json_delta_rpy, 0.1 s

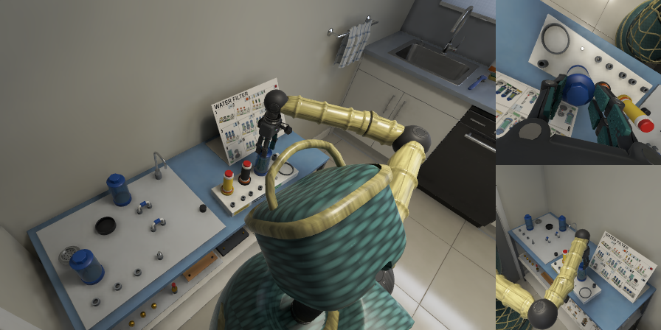R 666 -332 188, 0 0 -100, -45 89 0, 50. Camera -1 203 986, 56 -39 -73, -46 -88 11

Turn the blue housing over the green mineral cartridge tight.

{}
